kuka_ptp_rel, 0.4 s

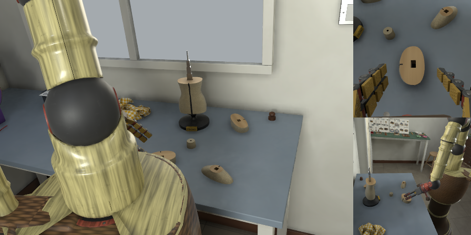R joints -30 24 42 104 110 -40 -8, 459 55 86, 22 -57 -79, -96 -27 -7, 97. Torso joints 301. Base. Camera -430 -268 692, 86 20 -48, 16 -98 -11

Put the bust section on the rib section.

PTP_REL {A1 2.46, A2 3.58, A3 1.32, A4 -3.40, A5 -2.71, A6 0.56, A7 1.88}
